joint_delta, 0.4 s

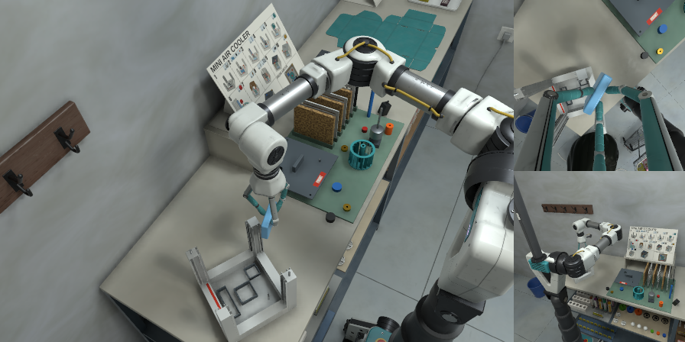R joints 96 20 -92 92 -88 92 59, 486 21 275, 3 -6 -100, -98 -22 -2, 26, tips 0 -18 200, 17 10 200, -17 10 201. Torso joints 496. Base. Camera 160 542 1217, 36 -52 -78, -87 -49 -7

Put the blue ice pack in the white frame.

R513308506306480502177485t500508498i497494499m502495499 B500500500
